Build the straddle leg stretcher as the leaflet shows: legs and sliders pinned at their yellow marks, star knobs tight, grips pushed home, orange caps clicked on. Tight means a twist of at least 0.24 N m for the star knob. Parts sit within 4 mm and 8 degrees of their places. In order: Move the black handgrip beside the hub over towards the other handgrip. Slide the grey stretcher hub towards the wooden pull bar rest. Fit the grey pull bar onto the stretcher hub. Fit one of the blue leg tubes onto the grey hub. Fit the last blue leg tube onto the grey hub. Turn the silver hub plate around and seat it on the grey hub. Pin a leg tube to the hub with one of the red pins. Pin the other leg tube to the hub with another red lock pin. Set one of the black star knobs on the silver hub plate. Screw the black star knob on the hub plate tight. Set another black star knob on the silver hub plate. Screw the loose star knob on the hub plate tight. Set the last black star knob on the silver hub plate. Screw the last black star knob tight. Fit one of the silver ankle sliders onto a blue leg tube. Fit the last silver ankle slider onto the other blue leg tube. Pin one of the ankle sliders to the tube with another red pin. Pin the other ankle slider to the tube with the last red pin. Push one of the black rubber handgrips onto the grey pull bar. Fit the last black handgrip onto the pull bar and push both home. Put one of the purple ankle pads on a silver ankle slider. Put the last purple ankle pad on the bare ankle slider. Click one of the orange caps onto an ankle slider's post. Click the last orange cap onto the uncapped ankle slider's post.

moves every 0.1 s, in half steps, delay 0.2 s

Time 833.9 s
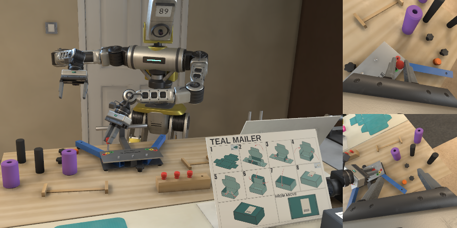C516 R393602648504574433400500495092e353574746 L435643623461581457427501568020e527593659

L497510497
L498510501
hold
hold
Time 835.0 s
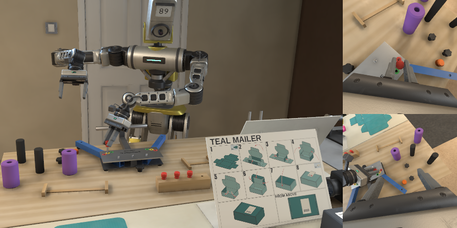C516 R393602648504574433400500495092e353574746 L434646622461581457427501568020e526595660

L501524502
L501522502
L501514502
hold
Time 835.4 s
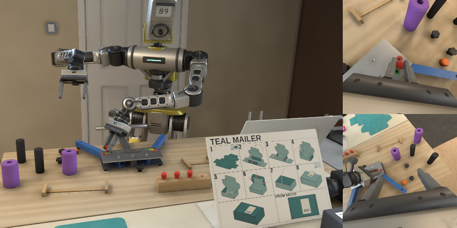C516 R393602648504574433400500495092e353574746 L434652622460581456427501568020e526598661

L501502502
hold
hold
L501502502502500499516
hold
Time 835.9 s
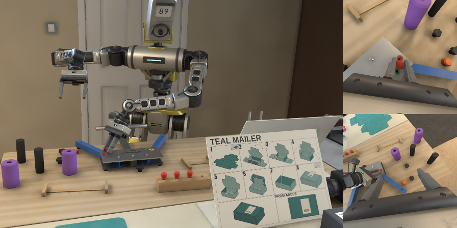C516 R393602648504574433400500495092e353574746 L434654622461581456427501568020e526599662

hold
hold
L501494497
L501484497e504486494
L500466500e504478489
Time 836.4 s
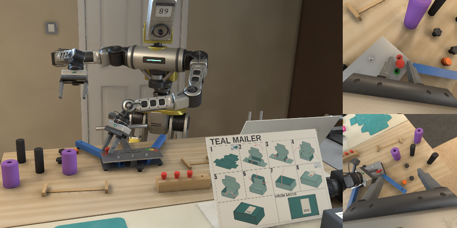C516 R393602648504574433400500495092e353574746 L434654622461581457427501568036e526598662

L500448500e506474489
L500448500e507476490
L500460500e503480492
L500478500
